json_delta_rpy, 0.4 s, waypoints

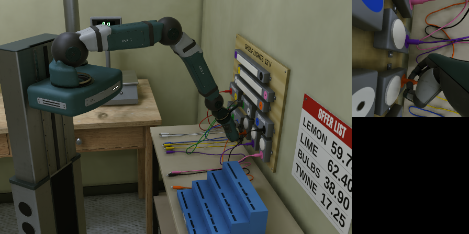R 514 531 91, 25 87 -42, 27 -48 -83, 0, tips 16 36 106, 18 57 109, 6 46 62. Base. Camera 879 -1002 854, -37 84 -41, 91 41 2

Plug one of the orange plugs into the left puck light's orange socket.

{"arm": {"position": {"x": -1.9, "y": -1.6, "z": 0.1}, "rotation": {"roll": -0.2, "pitch": 0.1, "yaw": 0.0}, "grip": 0.15, "thumb": {"thumb_x": 0.0, "thumb_y": -11.0, "thumb_z": 0.1}, "index": {"index_x": -1.0, "index_y": 11.0, "index_z": -1.0}, "middle": {"middle_x": 0.0, "middle_y": -1.0, "middle_z": 4.0}}}
